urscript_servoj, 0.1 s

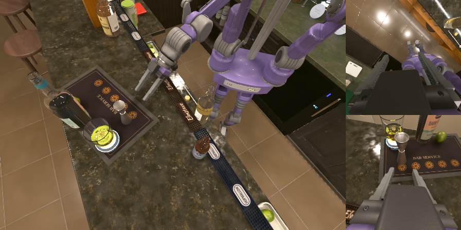R joints 28 2 96 -6 37 13, 528 -475 1172, 64 -43 -64, -59 -81 -5, 49. L joints 5 12 29 0 86 -5, 348 204 1395, 0 0 -100, 0 -100 0, 80. Torso joints 330. Camera 871 -255 1734, -45 -12 -89, -29 96 2
servoj([0.4838, 0.0272, 1.6818, -0.0984, 0.6381, 0.2341]) # right
rq_move(99) # right
servoj([0.0825, 0.2124, 0.5056, 0.0053, 1.4963, -0.0825]) # left
rq_move(0) # left
set_torso([0.330])

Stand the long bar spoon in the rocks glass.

servoj([0.4394, -0.0801, 1.6902, -0.2286, 0.7344, 0.4769]) # right
rq_move(115) # right
